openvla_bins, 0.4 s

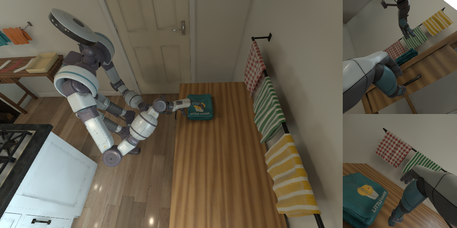R 150 -24 1158, 62 44 65, 78 -41 -47, 119, tips 21 -14 152, 30 130 154, 6 130 154. L 0 -24 1451, 89 31 34, -45 49 75, 36, tips 22 -29 154, 30 -85 155, 6 -86 155. Base. Camera 1886, -12 -58 -81

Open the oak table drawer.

128 128 128 128 128 128 255 128 128 128 128 128 128 128 128 128 132 133 129 128 129 128 63 128 127 128 128 128 127 128 129 128 128 128 128
